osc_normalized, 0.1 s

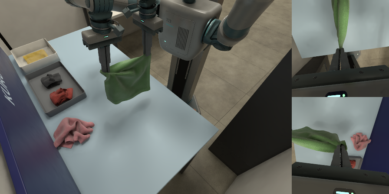R 599 -35 312, 14 -2 -99, 98 -15 14, 3. L 401 18 313, 0 0 -100, -15 -99 0, 4. Base. Camera 871 417 765, -47 -40 -79, -66 76 0

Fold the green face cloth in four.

[0.000, 0.000, 0.000, 0.000, 0.000, 0.000, 1.00, 0.000, 0.000, 0.000, 0.000, 0.000, 0.000, 0.98, 0.000, 0.000, 0.000]
